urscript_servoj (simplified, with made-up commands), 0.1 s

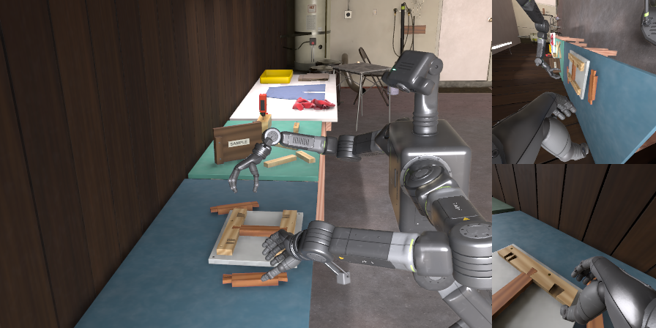R joints 49 54 -35 80 83 -63 5, 565 -334 126, -5 38 -92, 98 19 3, 56, tips 15 12 125, 21 83 125, 4 83 125, -12 83 121, -28 86 109. L joints 62 98 -69 124 130 -32 -112, 402 315 192, 74 -8 -67, 11 99 0, 62, tips 15 -8 125, 21 -85 125, 4 -86 126, -12 -85 122, -28 -87 109. Torso joints 288. Base. Camera 275 1370 842, 15 -93 -34, -99 -15 -4
right: servoj([0.8602, 0.9480, -0.6049, 1.4022, 1.4513, -1.0985, 0.0861])
right: rq_move(106)
right: set_thumb([0.015, 0.012, 0.125])
right: set_index([0.021, 0.083, 0.125])
right: set_middle([0.004, 0.083, 0.125])
right: set_ring([-0.012, 0.083, 0.121])
right: set_little([-0.028, 0.086, 0.109])
left: servoj([1.0818, 1.7021, -1.1995, 2.1579, 2.2625, -0.5619, -1.9559])
left: rq_move(90)
left: set_thumb([0.015, -0.008, 0.125])
left: set_index([0.021, -0.085, 0.125])
left: set_middle([0.004, -0.086, 0.126])
left: set_ring([-0.012, -0.085, 0.122])
left: set_little([-0.028, -0.087, 0.109])
set_torso([0.288])
set_base([0.000, 0.000, 0.0000])

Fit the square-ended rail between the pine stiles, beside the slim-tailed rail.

right: servoj([0.8446, 0.9734, -0.6172, 1.4669, 1.3160, -1.0416, 0.3149])
right: set_thumb([0.015, 0.011, 0.125])
right: set_index([0.021, 0.082, 0.125])
right: set_middle([0.004, 0.083, 0.126])
left: servoj([1.0793, 1.7004, -1.1971, 2.1596, 2.2522, -0.5613, -1.9460])
left: rq_move(91)
left: set_index([0.021, -0.086, 0.125])
left: set_middle([0.004, -0.086, 0.125])
set_base([0.000, 0.000, 0.0001])
